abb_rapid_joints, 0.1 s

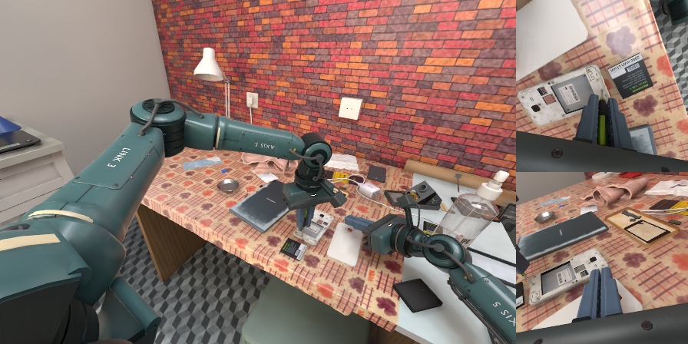R joints 54 14 -60 70 -90 32 -43, 604 93 46, 38 86 -35, 92 -40 0, 1. L joints 103 37 -111 90 -80 76 -78, 510 191 59, 1 0 -100, -79 61 -1, 11. Torso joints 253. Base. Head 35 30. Camera 103 52 455, 71 49 -51, 57 -82 0
T_ROB_R: MoveAbsJ [54.2,14.0,-59.8,70.0,-89.5,32.2,-42.8], vmax, fine, tool0;
T_ROB_R: g_MoveTo 1.4;
T_ROB_L: MoveAbsJ [103.3,37.4,-111.3,90.2,-79.7,76.4,-78.0], vmax, fine, tool0;
T_ROB_L: g_MoveTo 10.8;
Set_torso [252.6];
Set_base [0.0,0.0,0.0];
Set_head [35.0,30.5];

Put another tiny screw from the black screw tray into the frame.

T_ROB_R: MoveAbsJ [54.3,13.9,-59.8,69.9,-89.5,32.3,-42.8], vmax, fine, tool0;
T_ROB_R: g_MoveTo 0.2;
T_ROB_L: MoveAbsJ [101.4,38.1,-109.1,90.4,-81.1,77.3,-107.4], vmax, fine, tool0;
T_ROB_L: g_MoveTo 0.0;
Set_base [-0.1,0.1,0.0];
